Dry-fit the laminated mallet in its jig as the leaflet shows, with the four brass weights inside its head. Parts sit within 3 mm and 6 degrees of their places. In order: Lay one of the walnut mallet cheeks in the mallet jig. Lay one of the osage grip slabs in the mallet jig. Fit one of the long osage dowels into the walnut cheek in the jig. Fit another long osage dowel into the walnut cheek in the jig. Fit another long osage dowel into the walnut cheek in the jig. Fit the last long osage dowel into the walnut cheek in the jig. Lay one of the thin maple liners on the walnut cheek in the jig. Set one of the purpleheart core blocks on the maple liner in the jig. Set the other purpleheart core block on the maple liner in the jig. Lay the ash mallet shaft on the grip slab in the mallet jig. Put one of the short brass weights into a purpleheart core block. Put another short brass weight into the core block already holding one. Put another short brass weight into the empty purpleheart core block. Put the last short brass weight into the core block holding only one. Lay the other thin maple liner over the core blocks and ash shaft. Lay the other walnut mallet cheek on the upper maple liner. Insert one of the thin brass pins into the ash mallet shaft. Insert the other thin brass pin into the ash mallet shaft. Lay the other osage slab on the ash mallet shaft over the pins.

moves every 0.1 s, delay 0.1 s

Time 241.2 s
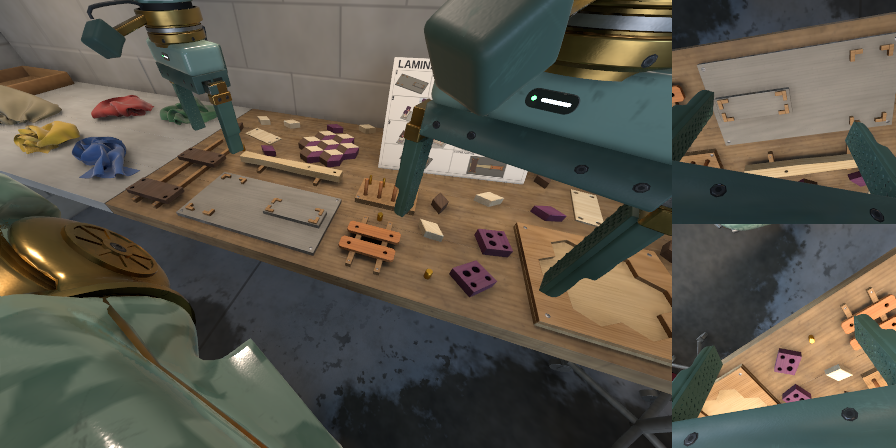C546 R528540283500600501426500567110e583495237 L451548344501600500425501567110e401486292

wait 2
Re500499500 Le499498502
Re501498500 Le498496503
R500501499e501496500 L500501499e497494504
Re501495499 Le496493505
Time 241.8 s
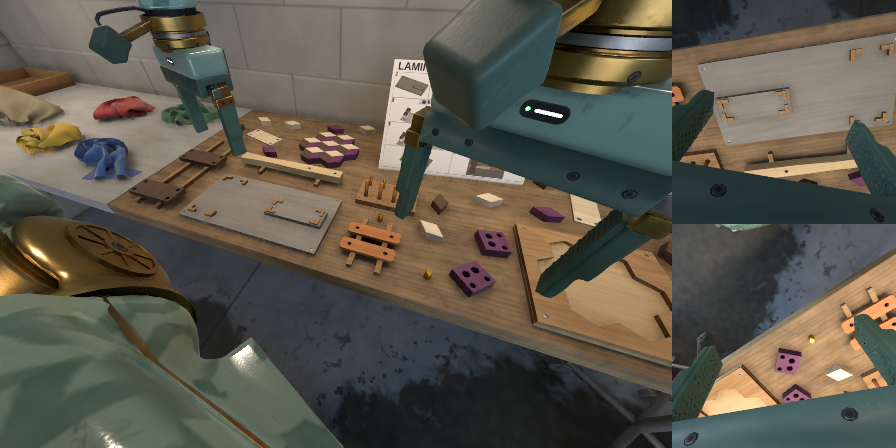C546 R528542284500600500426500567110e583497238 L451550345501600500425501567110e401487293

Re501494499 Le496492506
Re500492499 Le495490508
Re500492499 Le495489508
Re500491499 Le495489509
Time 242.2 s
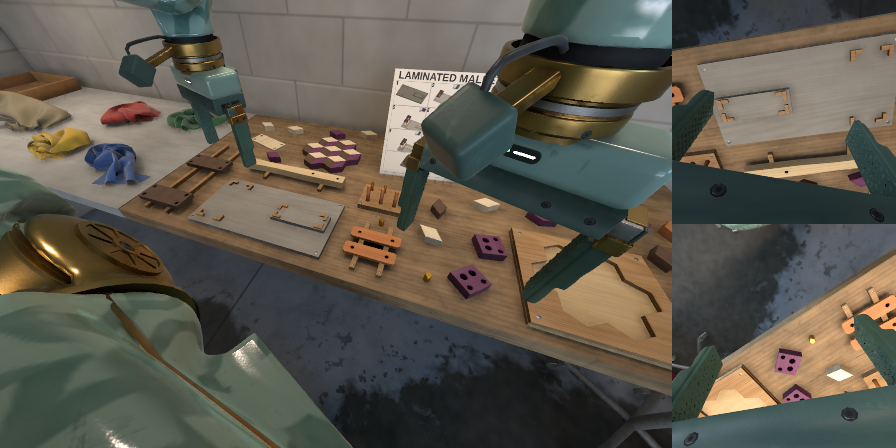C546 R531550286500600500426500567110e586501240 L454558348501600500425501567110e401490300

Re500491499 Le495489509
R500500500e500490499 L500500500e495489509
Re500490499 Le496489509
Re500491499 Le496489508
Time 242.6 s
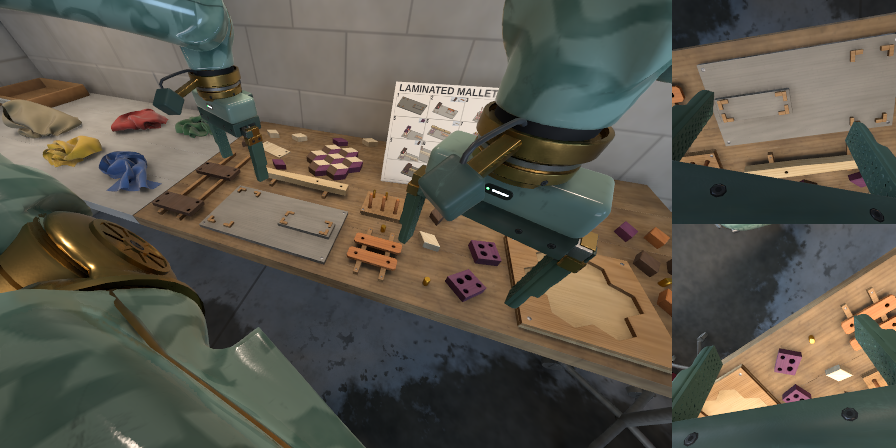C546 R533558289500600500426500567110e588506243 L456566351501600500425501567110e402495305

R499499499e500491499 Le496490508
Re499491499 Le497491508
Re499491499 Le497491507
R500499500e500492499 L499499499e497493506
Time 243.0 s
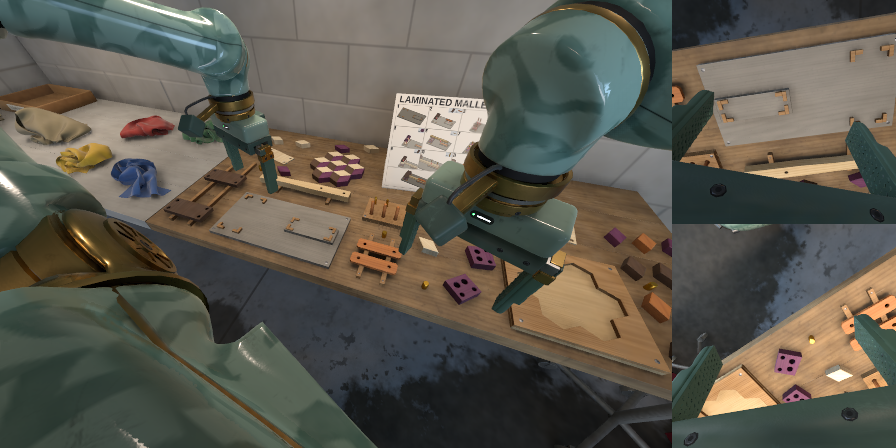C546 R536568292500600500426500567110e591511245 L459576353501600500425501567110e403499313

Re500494499 Le498494504
Re500495499 Le499496503
R500499500e500496499 Le499497502
L500498500
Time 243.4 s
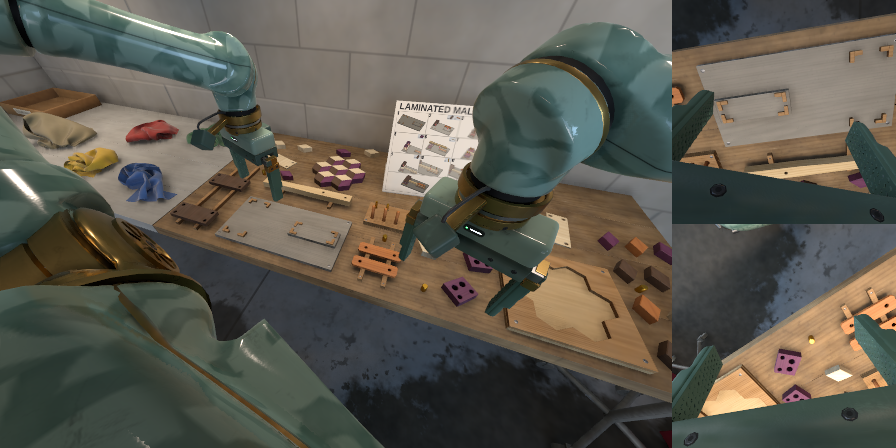C546 R537572293500600500426500567110e591513246 L460581355501600500425501567110e403502315

hold
hold
hold
hold
Le491516504
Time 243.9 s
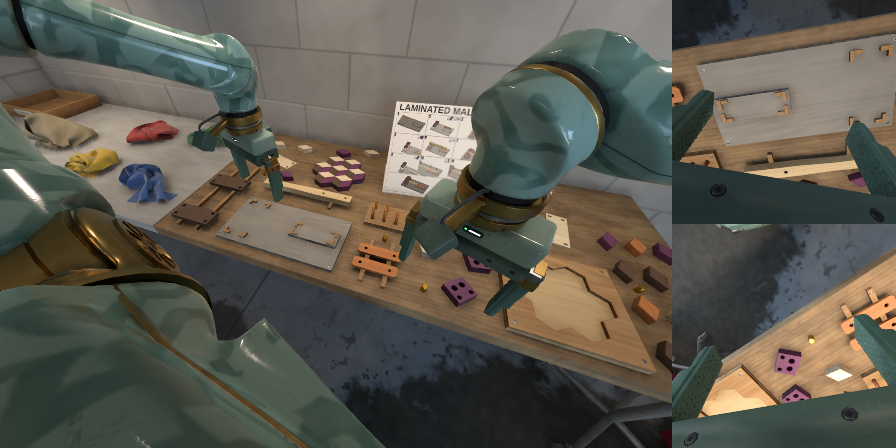C546 R537572293500600500426500567110e591513246 L460581355501600500425501567110e403502315

Le484532507
L500500500e486537508
Le489536507
R500499499 Le492533506
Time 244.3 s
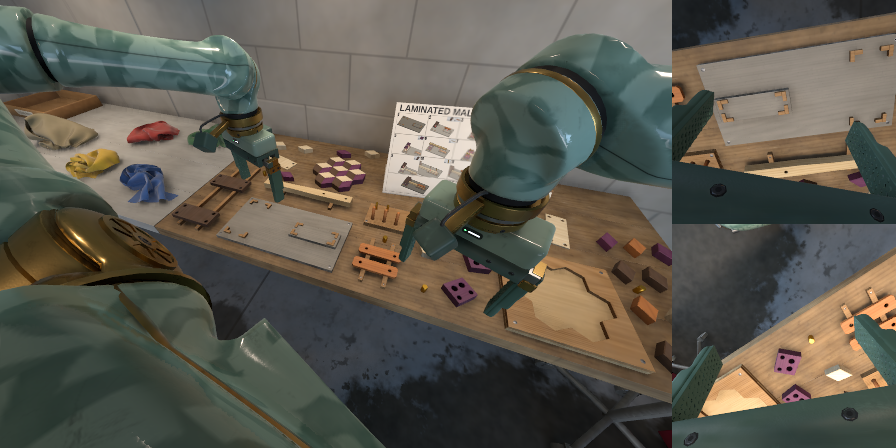C546 R537573293500600500426500567110e592514246 L460581355501600500425501567110e397517318

Le494530505
Le497527505
Le498523504
L500500499e500519504
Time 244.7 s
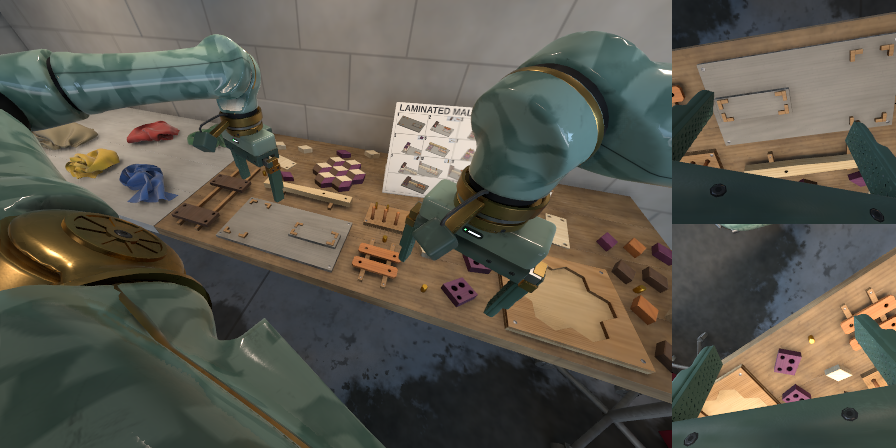C546 R537573293500600500426500567110e591513246 L460581355501600500426501567110e395528320

Le500515503
Le501512503
Le500510502
Le500509502
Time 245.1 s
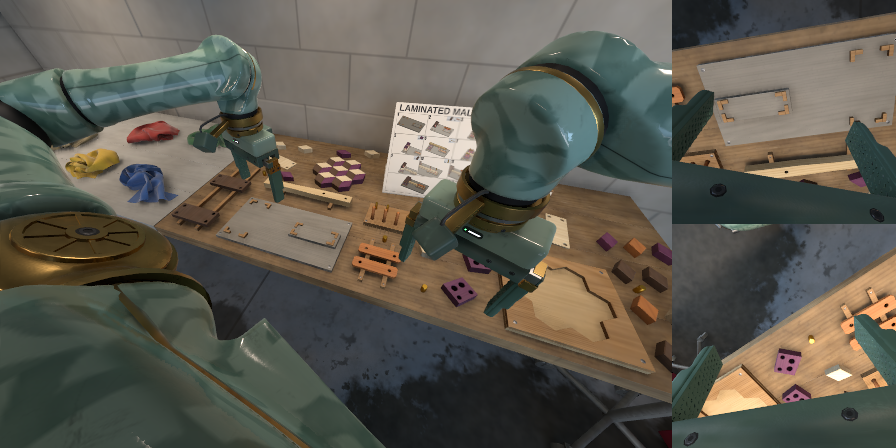C546 R537573293500600500426500567110e591513246 L460581355501600500426501567110e395534321

hold
Le500507502
hold
Le500506502
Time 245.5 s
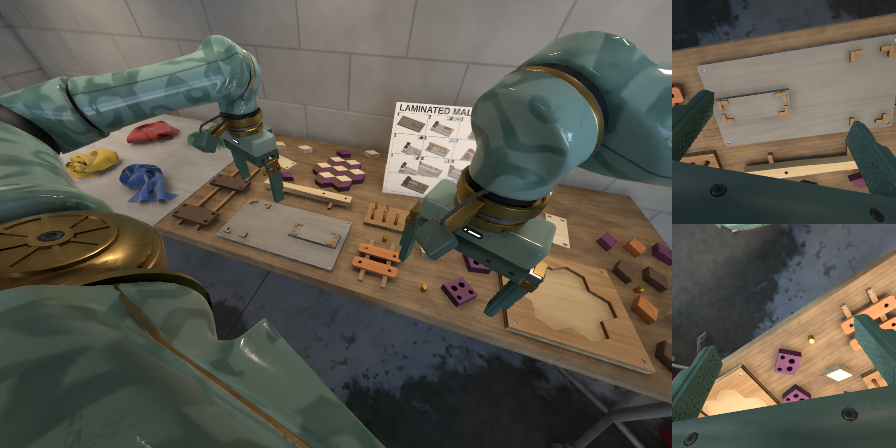C546 R537572293500600500426500567110e591513246 L460581355501600500426501567110e395536322

Re500500501 Le501508502
hold
hold
hold
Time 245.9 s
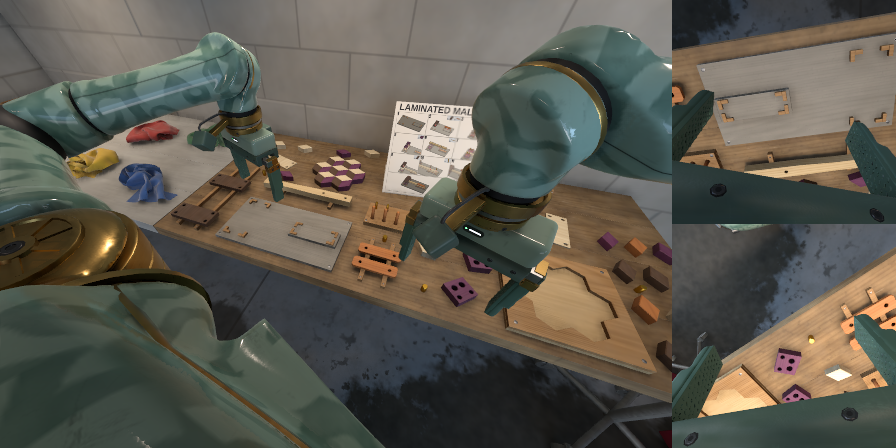C546 R537572293500600500426500567110e591513246 L460580355501600500426501567110e396538322

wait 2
R513497489500504500500 L486501503500504500470
R527496478500508500500 L471504507500510500500
R538503468500512500500 L459511509500515500500
R545511463500514500500 L453519511500519500500
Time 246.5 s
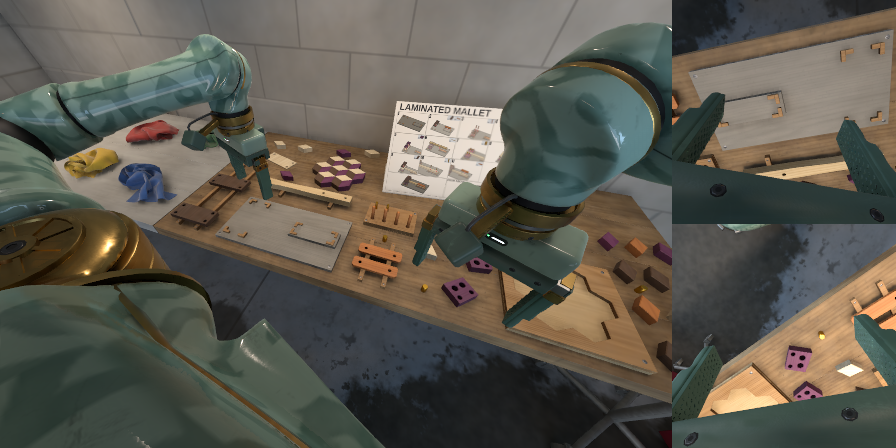C546 R544571287500600501432500573110e601513237 L452582357501600500433501574080e390538315

R548516461500516500500 L450525512500522501500e483507474
R548517461500518500500 L450527512500524501500e487511478
R549518460499520500500 L450528512500526500500
R549518460499520500500 L450527512500526500500
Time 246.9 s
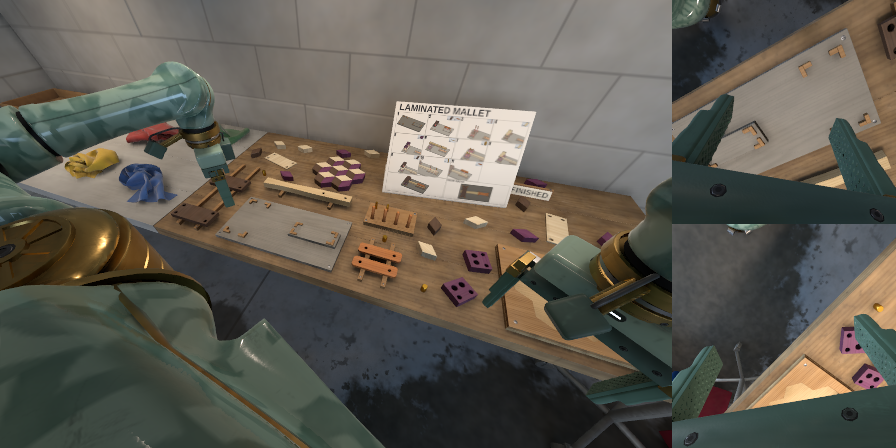C546 R565579271499600501452498588110e616519214 L430593362501600499461501592080e384542305

R548517460499520499500 L450527512500526501500
R548517460499520499500 L450527513501526501500e496514491
R549518460499521500500 L449528513501525500500
R549518460499521500500 L451528512500524500500
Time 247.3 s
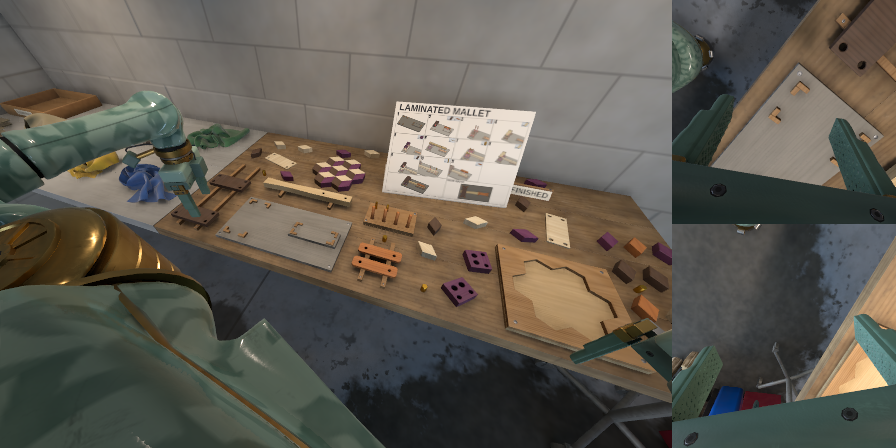C546 R586586253499600501480499598110e621526187 L409605368501600499499501600080e382547301

R549517460499520499500 L455527511500521501500e503513502
R549517461499519499500 L461526511501518501500
R549517461500519499500 L471524508501514500500
R548518461500518499500 L482519505501509501500
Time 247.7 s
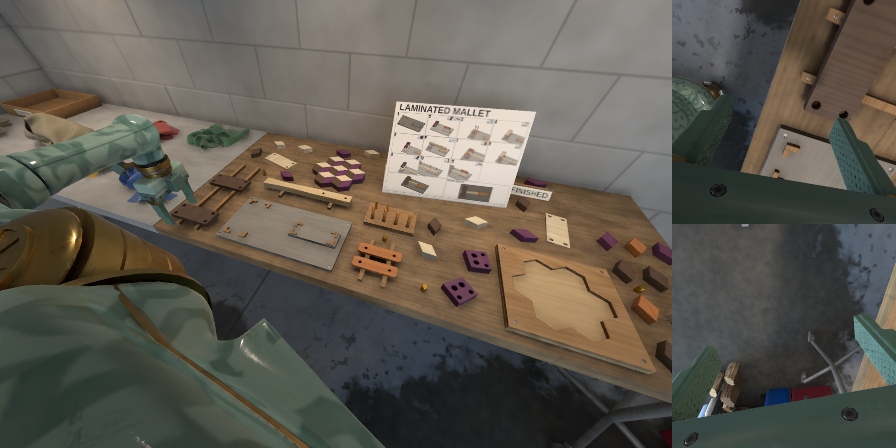C546 R607594236499600501510499600110e618534162 L390618373501600499528501596080e384551302

R546519462499516500500 L492510503501504501500
R543521465499514500500
R533520475499511499500
R521518483499508499500
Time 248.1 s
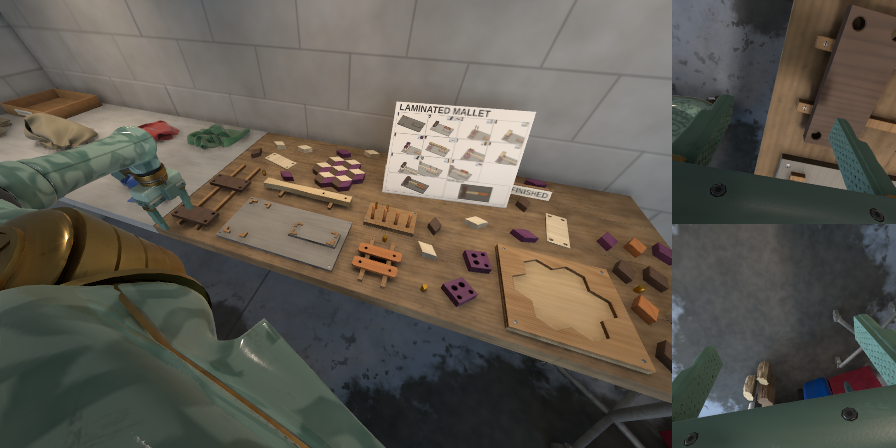C546 R623601223499600501530499595110e613538151 L387622374500600500533500594080e384552303

R510511492
R503503497
hold
hold
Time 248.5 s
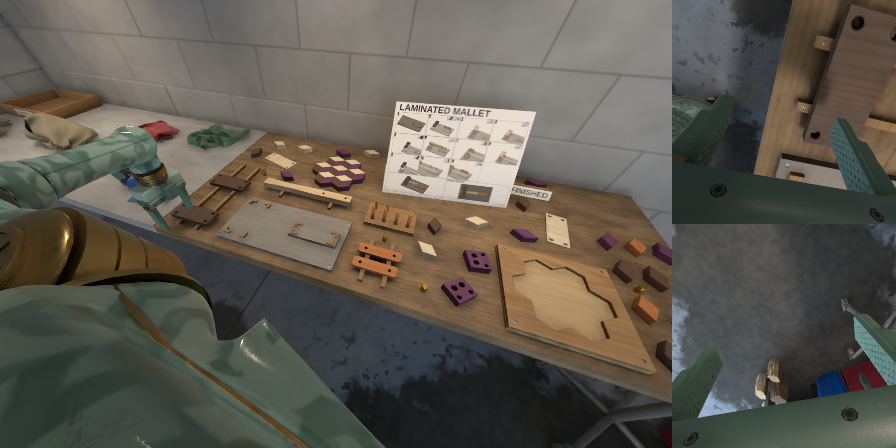C546 R629606218500600500536500593110e611540149 L387622374500600500533500594080e384552303

hold
B504501501
R500500500 B511504503
B519506505
B524508507
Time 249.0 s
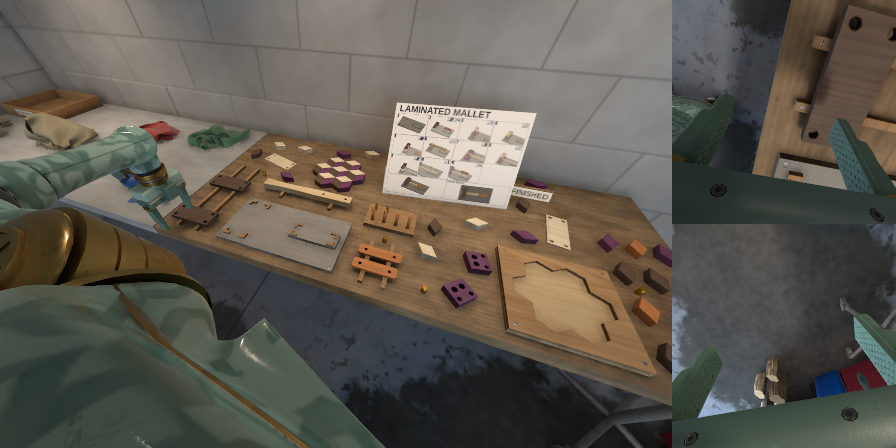C546 R629606218500600500536500593110e612540151 L387622374500600500533500594080e385552305

B527509508
B527509507
B524508506
B519506505
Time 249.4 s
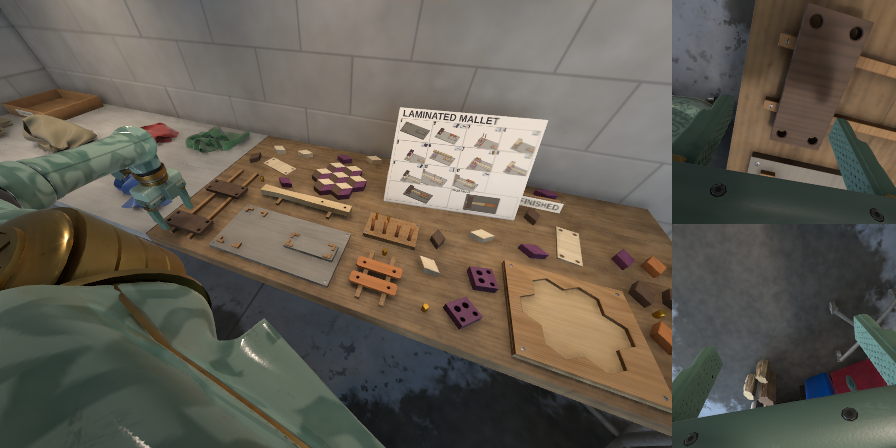C546 R629606218500600500536500593110e612540150 L387622374500600500533500594080e385552304

L499499499 B513504504
hold
hold
hold
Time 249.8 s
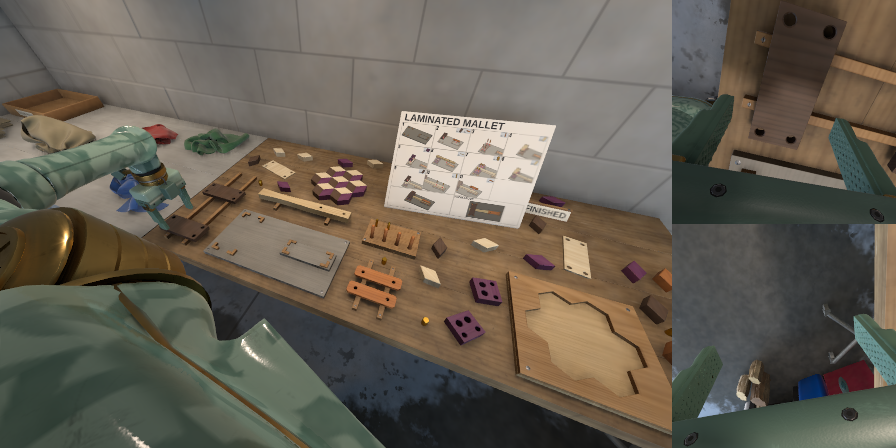C546 R629606218500600500536500593110e611540149 L387622374500600500533500594080e384552303

hold
hold
L500510502
L500519503
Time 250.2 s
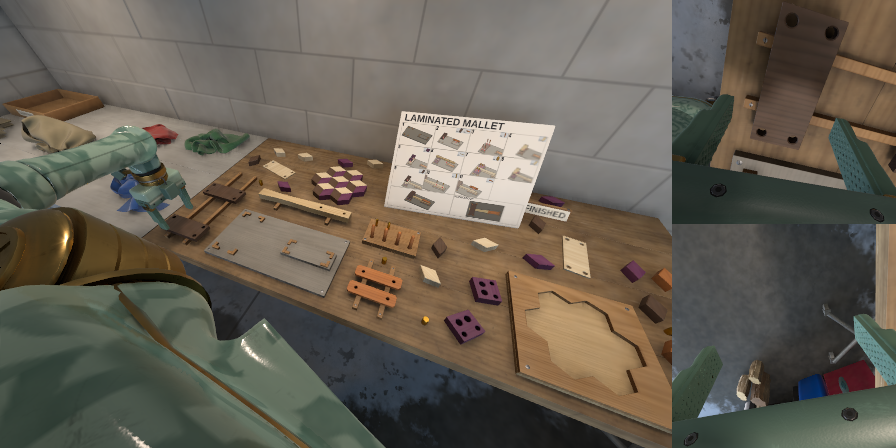C546 R629606218500600500536500593110e611540149 L387622374500600500533500594080e385552304

L500524504500501499500
L500524504
L500520502501500500500
L500514500
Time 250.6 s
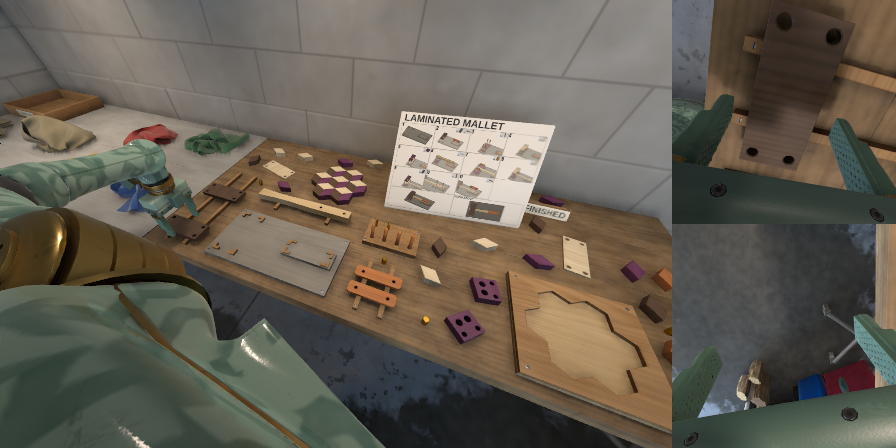C546 R629606218500600500536500593110e611540149 L387633376501600499534500594080e387553308

L499508499
hold
hold
hold
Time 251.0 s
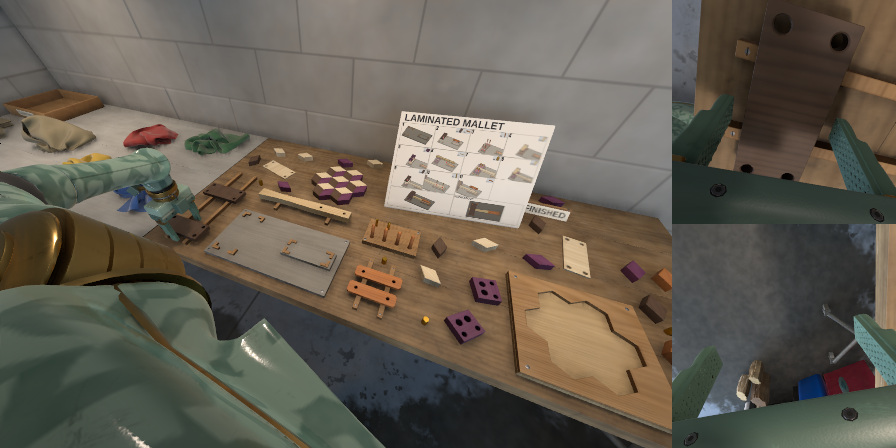C546 R629606218500600500536500593110e611540149 L387636376500600500534500594080e387553309

L500499500500500500460
L500500500500500500460
L500500500500500500460
L500500499500500500490
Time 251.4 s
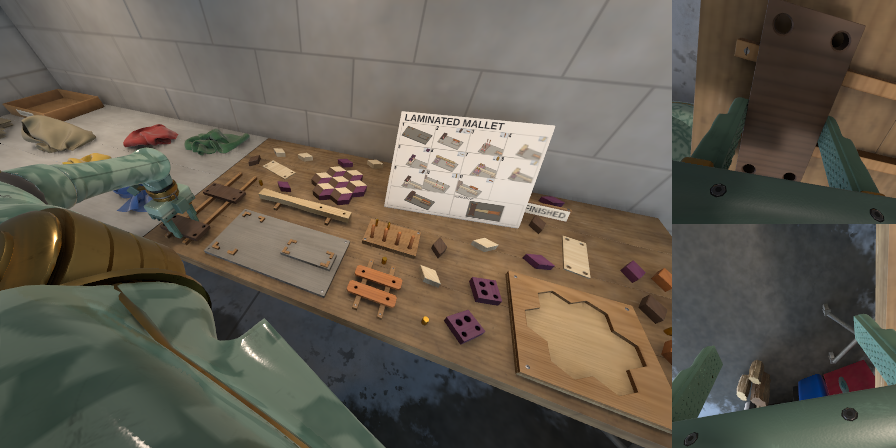C546 R629606218500600500536500593110e611540149 L387636376500600500534500594058e387553309

L500497499500500500490
L500485500500500500490e497501494
L502472501500499500500e495498490
L508469499500491500500e495496493
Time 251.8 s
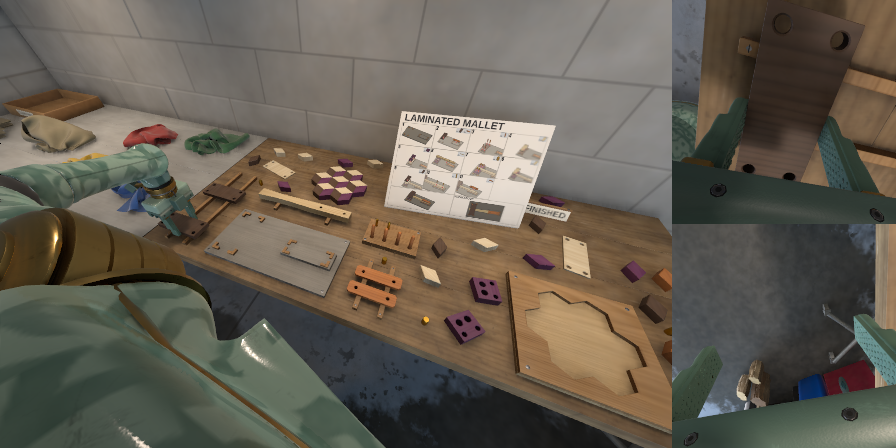C546 R629606218500600500536500593110e612540149 L387629376500600501533499594058e386553306

L517474499500482500500
L527482499500474500500
L534489498500468500500
L536494498500465500500
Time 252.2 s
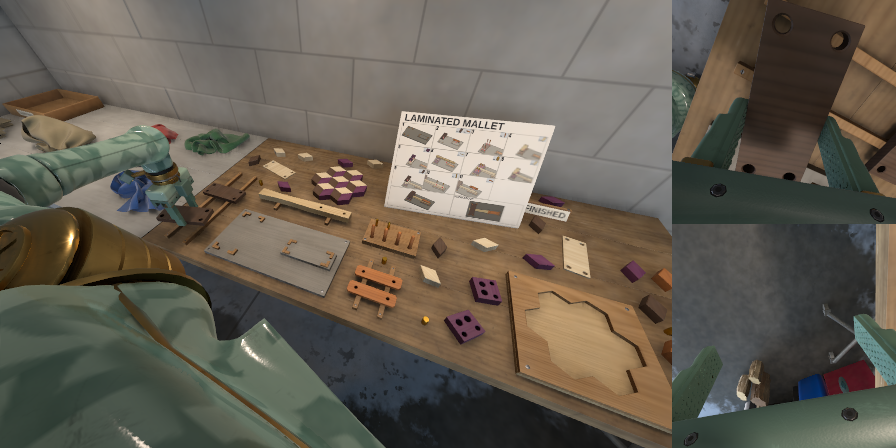C546 R629606218500600500536500593110e612540149 L398621375500600501497499600058e385549305

L536497498500464500500e503495506
L535498498500464500500e504497508
L534498498500464500500
L534498498500464500500
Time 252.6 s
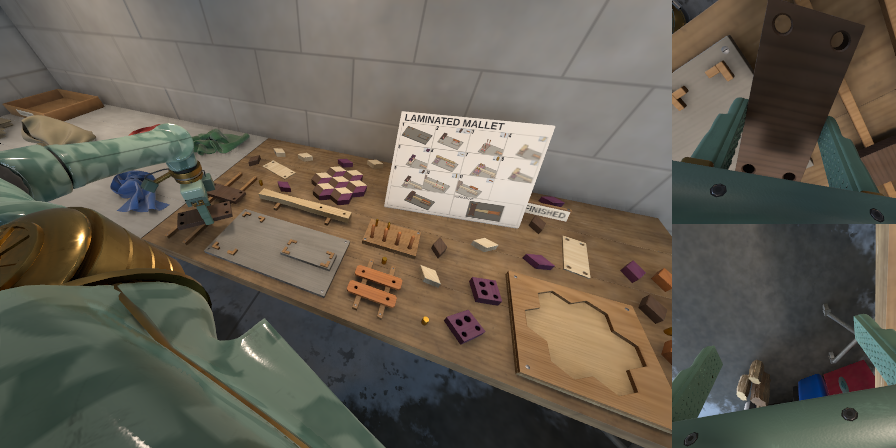C546 R629606218500600500536500593110e612540149 L413620374500600500446500584058e387547309

L535499498501464500500
L538502497501464500500
L538506497500466499500
L526515498500476499500
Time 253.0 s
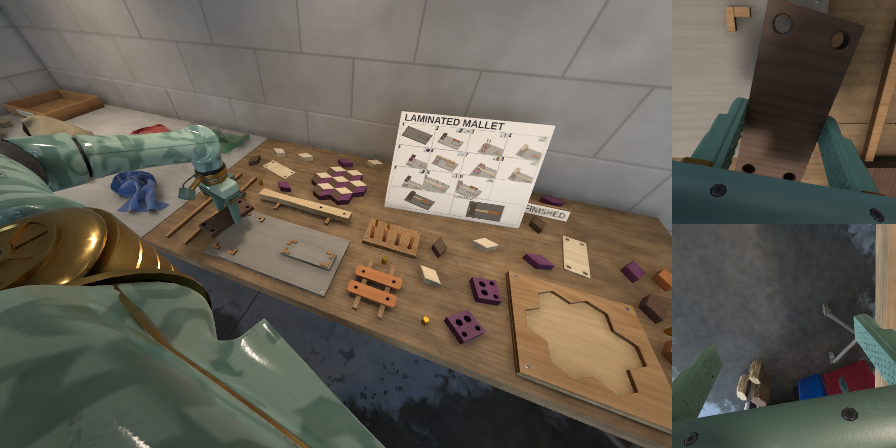C546 R629606218500600500536500593110e611540149 L429621373500600500411500546058e391544316

L512520499500488500500
L503513500
L500504500500499500500
hold
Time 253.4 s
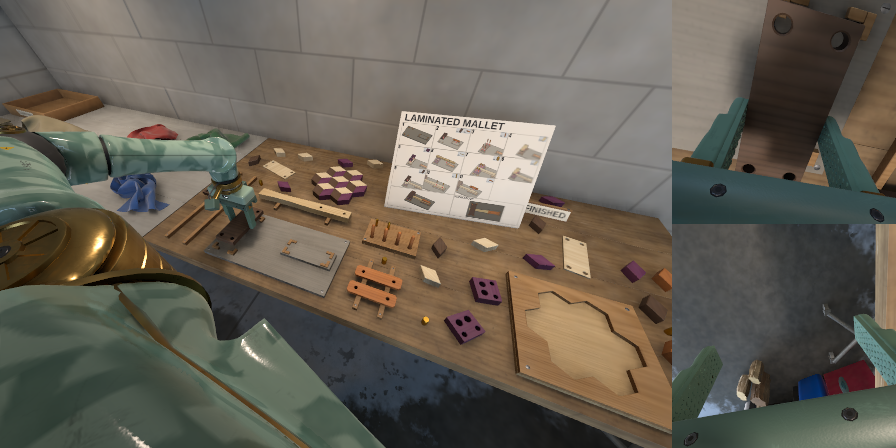C546 R629606218500600500536500593110e611540149 L433627373500600500406500535058e393544319

hold
hold
L497504499498500497500
L494508499496499494500
L492510500495499494500
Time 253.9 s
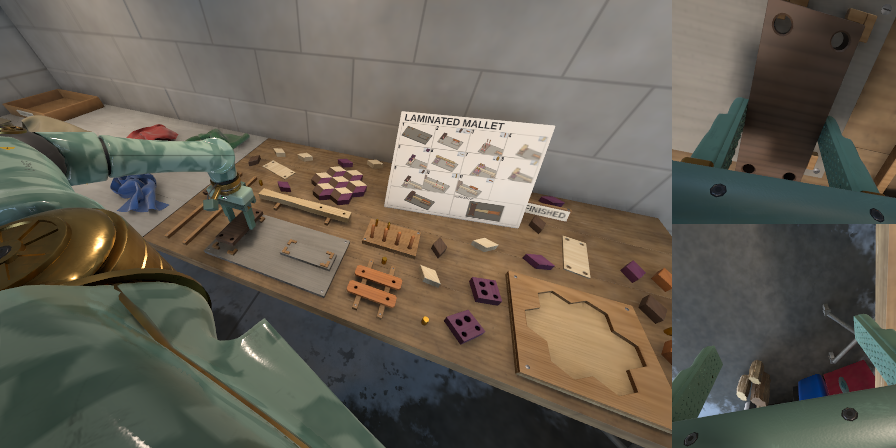C546 R629606218500600500536500593110e611540149 L431629373504600497406505535058e393544319

L493510500496499495500
L496508500498500496500
L498506500499500498500
L500503501
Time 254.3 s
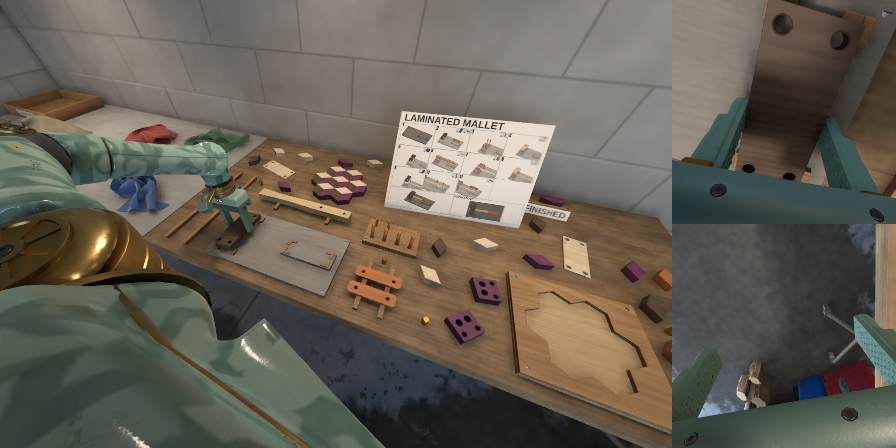C546 R629606218500600500536500593110e611540149 L429633373510599492407512534058e394544320

L501501503
L501500502502500500500
L500501500504500499500
L498501500
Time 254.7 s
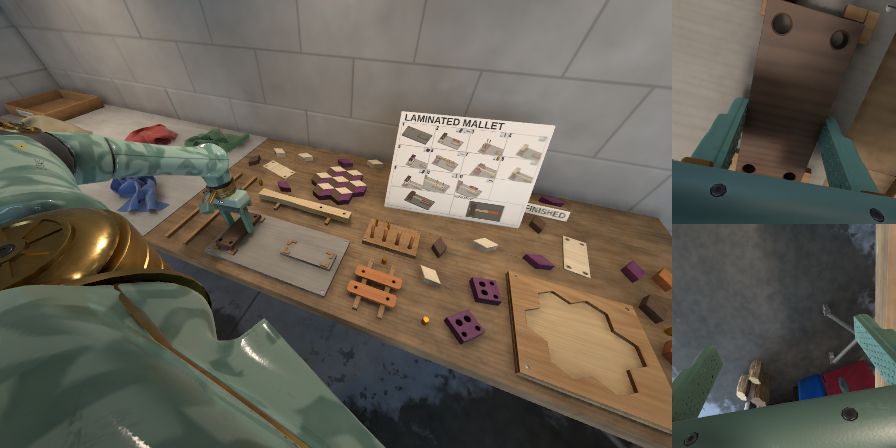C546 R629606218500600500536500593110e611540149 L430633374510599495407511534058e394544320

L496500500501500500500
L498501500502500505500
L499503500504500509500
L500504500503500507500
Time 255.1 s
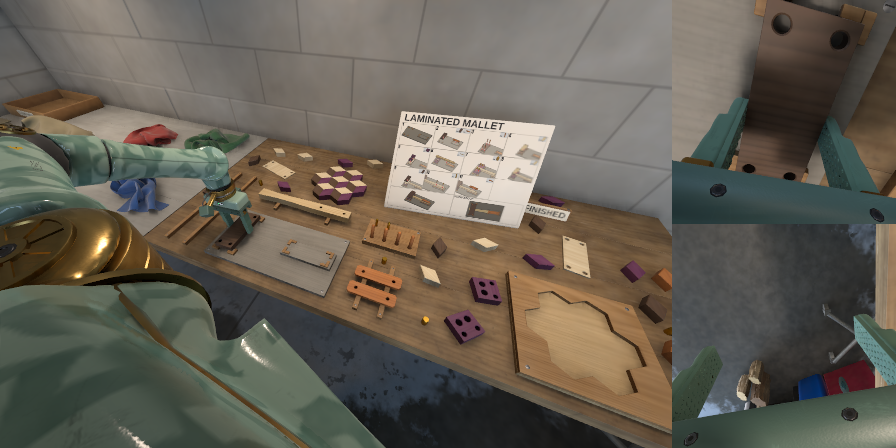C546 R629606218500600500536500593110e611540149 L429634374504600499406504535058e394544320

L501505499
hold
hold
hold
L500501499499499500516
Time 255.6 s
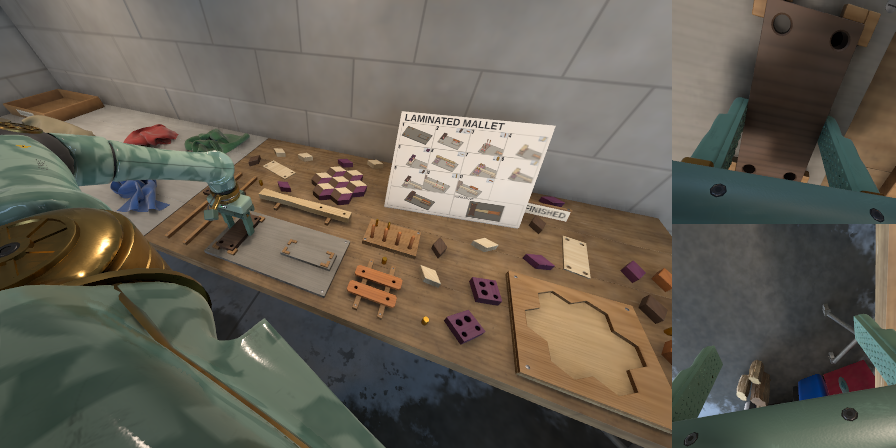C546 R629606218500600500536500593110e611540149 L429635374502600500406502535058e395544321

hold
L500501500500500500500
hold
L500491500
